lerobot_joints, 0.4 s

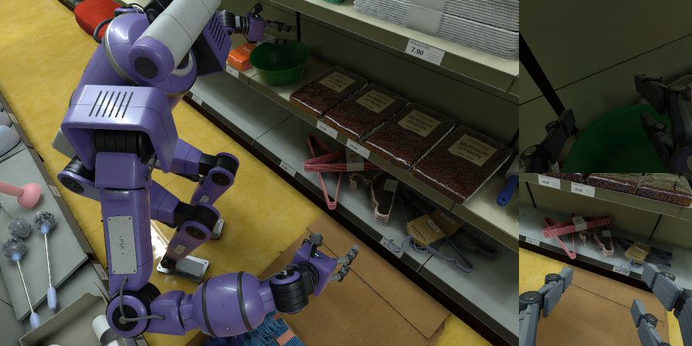R joints 41 51 4 107 -87 63 -53, 606 -160 483, 27 79 -55, 92 -38 -9, 88. L joints -33 29 56 124 32 -11 -138, 304 684 640, 78 52 -36, 56 -83 0, 87. Torso joints 86. Camera 639 -651 1340, -25 62 -74, 96 26 -11
{"right_j1.pos": 40.7, "right_j2.pos": 51.1, "right_j3.pos": 3.5, "right_j4.pos": 106.7, "right_j5.pos": -87.2, "right_j6.pos": 62.6, "right_j7.pos": -52.6, "right_grip.pos": 69, "left_j1.pos": -33.0, "left_j2.pos": 29.2, "left_j3.pos": 55.8, "left_j4.pos": 123.9, "left_j5.pos": 32.5, "left_j6.pos": -10.5, "left_j7.pos": -137.7, "left_grip.pos": 68, "t1.pos": 86.4}

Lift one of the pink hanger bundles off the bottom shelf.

{"right_j1.pos": 42.0, "right_j2.pos": 52.5, "right_j3.pos": 2.3, "right_j4.pos": 109.7, "right_j5.pos": -87.9, "right_j6.pos": 63.7, "right_j7.pos": -44.4, "right_grip.pos": 63, "left_j1.pos": -49.5, "left_j2.pos": 31.3, "left_j3.pos": 46.4, "left_j4.pos": 124.6, "left_j5.pos": 34.6, "left_j6.pos": 20.6, "left_j7.pos": -138.1, "left_grip.pos": 27, "t1.pos": 85.5}
